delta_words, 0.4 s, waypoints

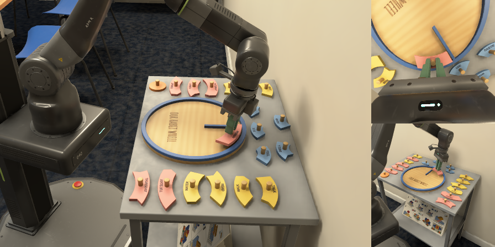R 136 627 855, -13 99 12, 53 -3 85, 12. Camera 681, 1 59 81, 100 -2 0

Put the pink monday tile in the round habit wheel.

R right 3 down 10 ccw 1 close 5
